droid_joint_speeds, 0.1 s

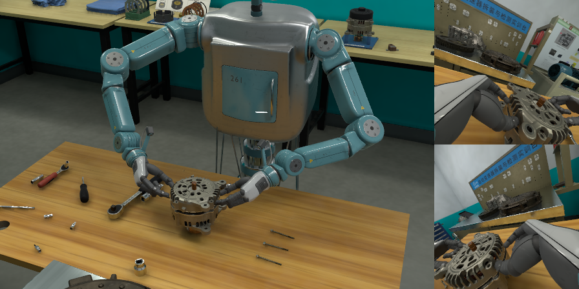R joints 85 39 -119 79 61 19 94, 582 -91 126, -4 90 -43, 100 5 0, 19, tips 13 23 124, 15 71 125, 6 43 74. L joints 37 36 -51 97 31 -20 89, 563 66 126, 18 -88 -43, -98 -20 0, 20, tips 13 -22 125, 15 -71 125, 6 -44 74. Torso joints 289. Base. Camera 1671 512 958, -81 -33 -48, -38 93 -1

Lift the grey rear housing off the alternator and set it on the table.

[0.19, -0.11, -0.30, -0.13, -0.23, 0.21, 0.32, 0.81, 0.000, 0.000, 0.000, 0.000, 0.000, 0.000, 0.000, 0.000, 0.000, 0.28, 0.13, -0.34, -0.13, 0.36, 0.21, -0.14, 0.79, 0.000, 0.000, 0.000, 0.000, 0.000, 0.000, 0.000, 0.000, 0.000, 0.000, 0.000, 0.000, 0.00]
